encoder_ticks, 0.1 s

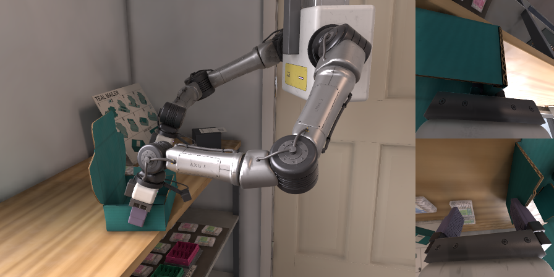R joints 65 22 -90 94 46 -78 85, 546 -50 63, 35 -2 -94, 15 99 3, 93. L joints 37 39 -44 86 44 -74 22, 597 309 34, 34 -5 -94, 15 99 0, 9. Torso joints 375. Base. Camera 518 1241 483, -11 -96 -26, -99 12 -2
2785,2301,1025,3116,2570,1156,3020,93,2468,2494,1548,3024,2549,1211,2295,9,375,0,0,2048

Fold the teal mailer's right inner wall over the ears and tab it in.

2758,2282,1007,3075,2544,1172,3017,94,2466,2493,1547,3030,2545,1209,2303,0,373,0,0,2048
